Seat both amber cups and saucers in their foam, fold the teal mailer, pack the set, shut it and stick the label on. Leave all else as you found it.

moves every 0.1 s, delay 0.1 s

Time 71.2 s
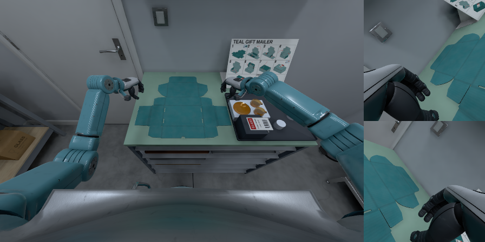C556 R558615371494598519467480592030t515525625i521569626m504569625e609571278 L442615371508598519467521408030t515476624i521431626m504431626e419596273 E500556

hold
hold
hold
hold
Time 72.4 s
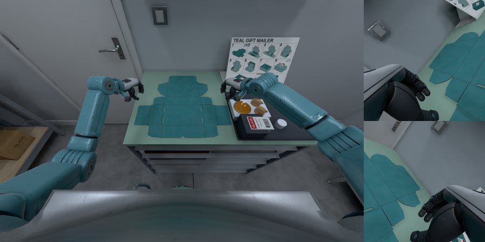C556 R558616370493598519467480592030t515525625i521569626m504569625e606577277 L441616370507598519467521408030t515476624i521431626m504431626e415597272 E500556

R500526500e495534498 L500526500e491521501
R500522499e496532499 L500522500e491520501
R500516500e497529500 L500515500e491519503
Re498522500 L500507500e491513503
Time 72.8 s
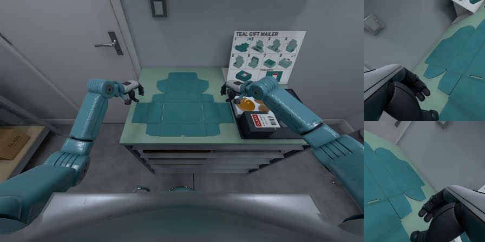C556 R558617368493598519467480592030t515525625i521569626m504569625e605581273 L441617368507598519467521408030t515476624i521431626m504431626e412596270 E500556

Le494504502
L500499499
hold
hold
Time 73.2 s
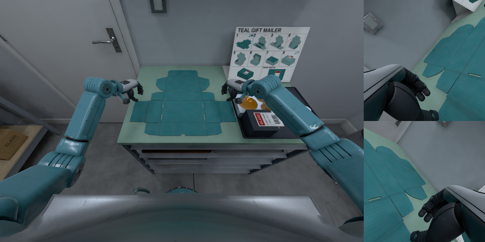C556 R558615367493598519467480592030t515525625i521569626m504569625e604581272 L441615367507598520467521408030t515476624i521431626m504431626e410594270 E500556

R500509517 L501509517
R500516533 L501516534
R501519541 L502519543
R501518538 L502518539
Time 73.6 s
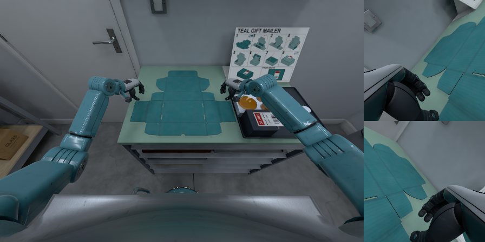C556 R558619375493598519467480592030t515524625i521569626m504569625e597580280 L442619376507598519467520408030t515476624i521431626m504431626e415590278 E500556

R501510523501500500500 L501511523
R500503508 L500504508
R501500501
hold
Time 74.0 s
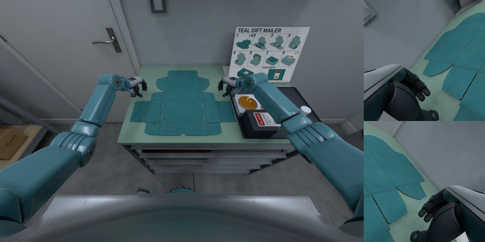C556 R558623383493598519467480592030t515524625i521569626m504569625e592579284 L442623384507598519467520408030t515476624i521431626m504431626e418587283 E500556

hold
hold
hold
R500511499 L500510500
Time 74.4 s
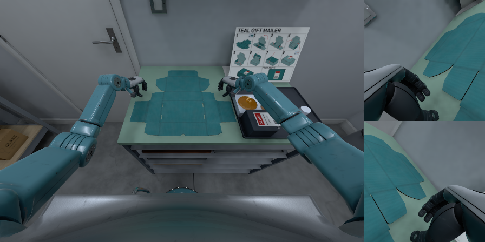C556 R559623384493598519467479592030t515524625i521569626m504569625e592579284 L442623384507598519467521408030t515476624i521431626m504431626e418588282 E500556

R500521499 L500520500
R500520500 L500520499
R499512498 L500513498
R499506488 L500506489
